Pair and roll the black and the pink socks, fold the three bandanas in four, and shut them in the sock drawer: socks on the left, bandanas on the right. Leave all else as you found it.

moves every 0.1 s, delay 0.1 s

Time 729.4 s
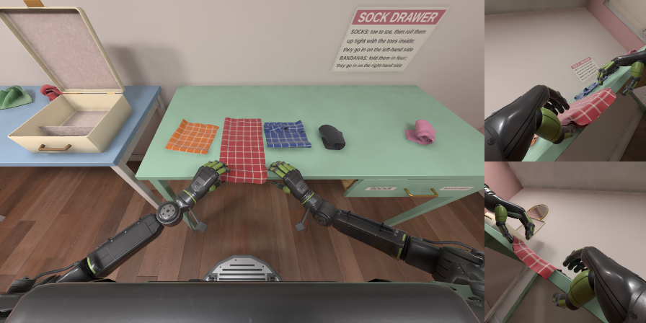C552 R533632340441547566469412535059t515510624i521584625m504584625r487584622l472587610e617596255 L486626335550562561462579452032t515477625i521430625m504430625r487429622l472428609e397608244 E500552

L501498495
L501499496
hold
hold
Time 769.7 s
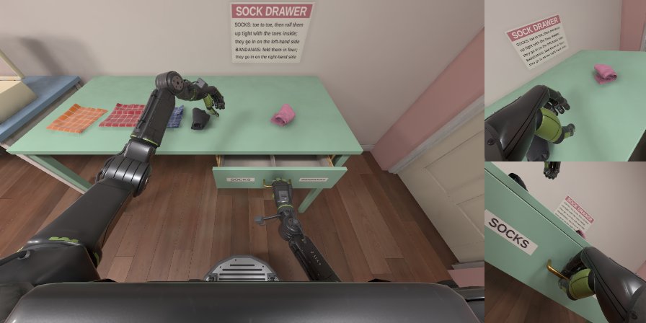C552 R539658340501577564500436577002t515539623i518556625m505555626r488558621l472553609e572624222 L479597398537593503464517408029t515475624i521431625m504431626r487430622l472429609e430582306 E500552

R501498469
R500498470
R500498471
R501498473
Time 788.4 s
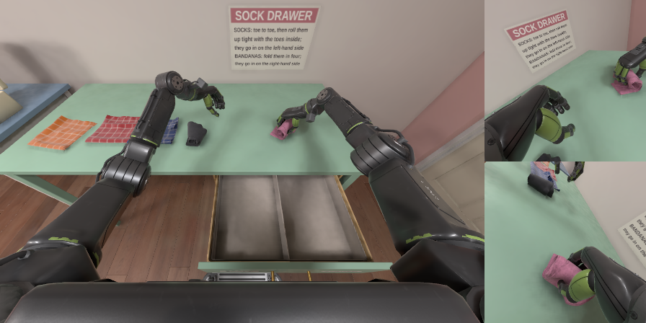C552 R554623396496600503418495557020t516534622i521568625m504570624r487570622l472573610e581567309 L479597397537593503464517408029t515475624i521431625m504431626r487430622l472429609e430582306 E500552

R498498499t499491502i500502501m500500501r500500499l500500499
R498499499t499494501l500499500
Rt500502500i500496500m500495500r500496500l500495500
R498498498t501513498i500493499m500497499r500494500l500494500
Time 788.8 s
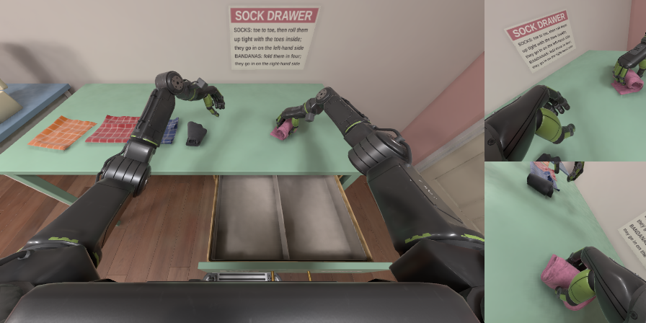C552 R554623397496600503418495557034t515522625i521571626m504571626r487571621l472574609e579567310 L479597397537593503464517408029t515475624i521431625m504431626r487430622l472429609e430582306 E500552

R498498498t502525493i500488497m500495498r500494500l500494500
R498499499t503533488i500483495m500492497r500495500l500495500
Rt503528488i499485495m500492497r500496500
R498498498t503523490i499485495m500493498l500497500
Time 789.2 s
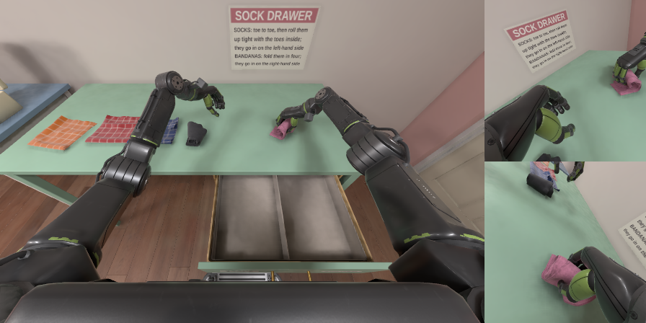C552 R553623397496600503418495557013t515537622i521564624m504566624r487566621l472567609e578566310 L479597397537593503464517408029t515475624i521431625m504431626r487430622l472429609e430582306 E500552

R498498498i499485495m501493498r500496500
R498498498t504523490i500484495l500498500
R498498498t504524489m501492498r500496500l500498500
R498499498i499483495m500492498l500497500
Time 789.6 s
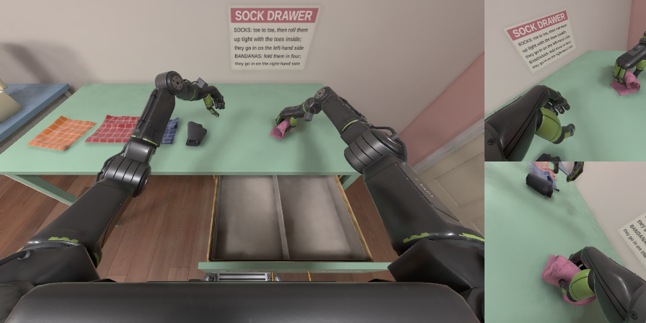C552 R552623398496600503418495557012t515538622i521564624m504565624r487563622l472564609e577566311 L479597397537593503464517408029t515475624i521431625m504431626r487430622l472429609e430582306 E500552

R498499498t503525489r500496499
Rm500492497
Rt503526488i500482494m500491497r500496499l500498500
Rt504527488
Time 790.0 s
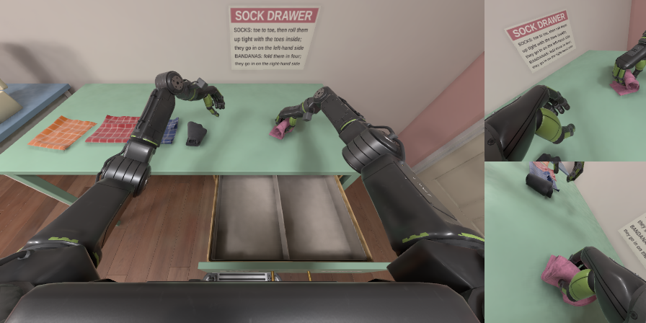C552 R552623398496600503418495557011t515538622i520563625m504564625r487561622l472561609e576566311 L479597397537593503464517408029t515475624i521431625m504431626r487430622l472429609e430582306 E500552

R500498498
R499498498i499481493m501491497l500499500
Rr501496499l500499500
Rt503528487
Rm500490496
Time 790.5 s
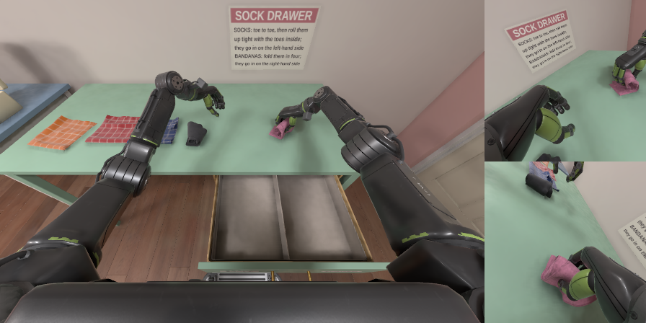C552 R552623398496600503418495557011t515537623i521563625m504563625r487560622l472560609e575565311 L479597397537593503464517408029t515475624i521431625m504431626r487430622l472429609e430582306 E500552

hold
Rl500499500
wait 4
R500499496
hold
hold
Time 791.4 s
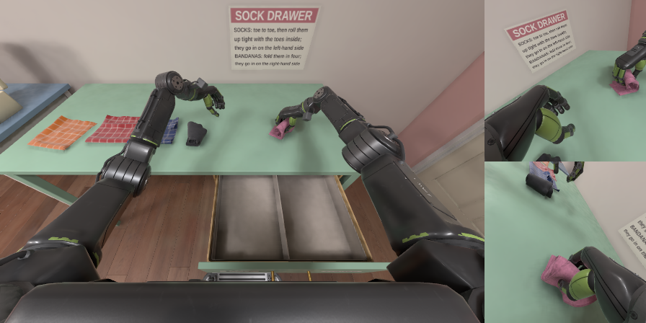C552 R552623398496600503418495557011t515537623i520563625m504563625r487560622l472559609e576566311 L479597397537593503464517408029t515475624i521431625m504431626r487430622l472429609e430582306 E500552

hold
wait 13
R499492497
R499484496
R499473495
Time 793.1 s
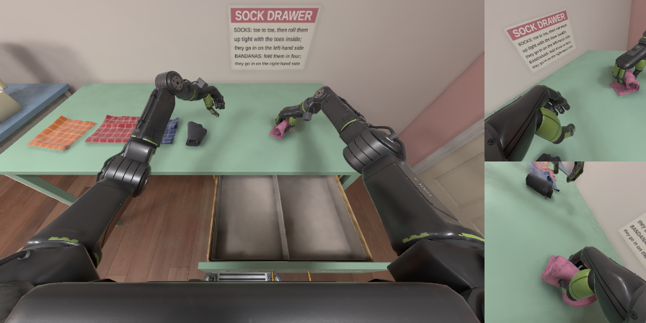C552 R552622398496600503418495557011t515537623i520563625m504563625r487560622l472559609e577566311 L479597397537593503464517408029t515475624i521431625m504431626r487430622l472429609e430582306 E500552

R499465493
R497461490501499502500e521488495
R495462487501498503500e521487494
R494465484502497503500
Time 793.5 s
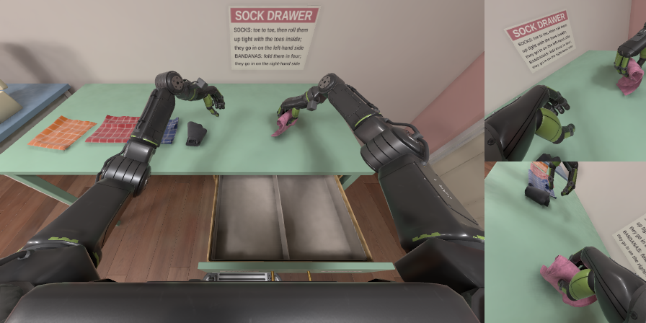C552 R551609396495600504418494557011t515537623i520563625m504563625r487560622l472559609e586562308 L479597397537593503464517408029t515475624i521431625m504431626r487430622l472429609e430582306 E500552

R491467481502497503500
R489475474501496502500
R487483469500495502500
R486490466500495502500i500480493
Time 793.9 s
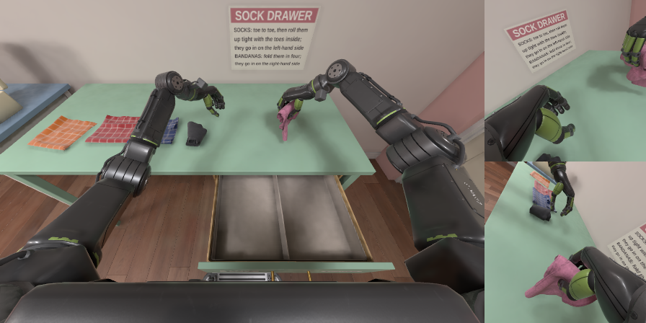C552 R547595388491599506415490552011t516538623i520563625m504563625r487560622l472559609e597559304 L479597397537593503464517408029t515475624i521431625m504431626r487430622l472429609e430582306 E500552

R485494464500495501500
R485496464500494501500e517503486
R485497464500494501500e515500488
R485497464500495501500
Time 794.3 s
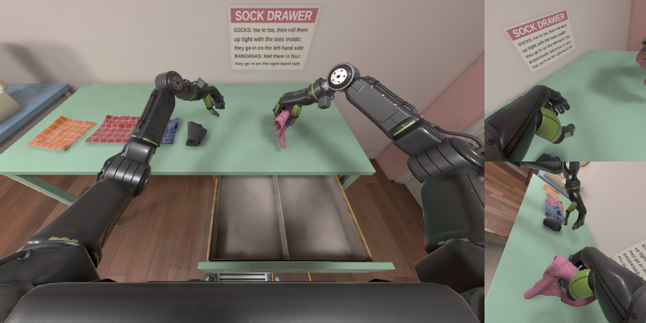C552 R542593375490599506412488547011t516538623i522563626m504563625r487560622l472559609e605561298 L479597397537593503464517408029t515475624i521431625m504431626r487430622l472429609e430582306 E500552

R485496464500495501500
R485497465500494501500
R485498465500494501500
R485500465500494501500
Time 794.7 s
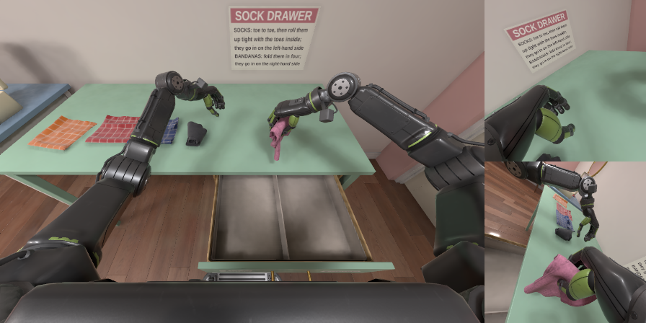C552 R534592358488599505408487538011t517538623i522563626m504563625r487560622l472559609e611561293 L479597397537593503464517408029t515475624i521431625m504431626r487430622l472429609e430582306 E500552

R485502465500494501500t502528486
R484504465500494501500
R484506465499494500500
R484507465499494500500e504500496
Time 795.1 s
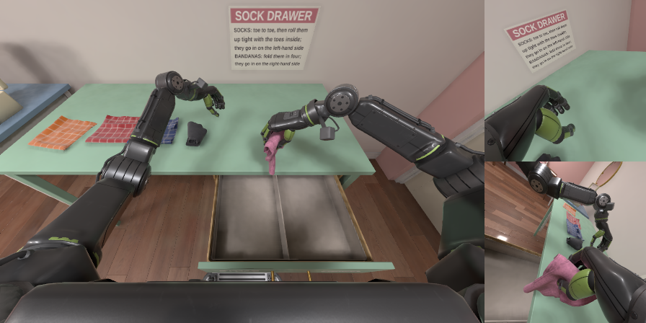C552 R528593343486599505406486530010t518538623i522563626m504563625r487560622l472559609e614563289 L479597397537593503464517408029t515475624i521431625m504431626r487430622l472429609e430582306 E500552

R484507466500494500500e504501496
R484507466500494500500
R484508466500494500500
R485512468500494501500
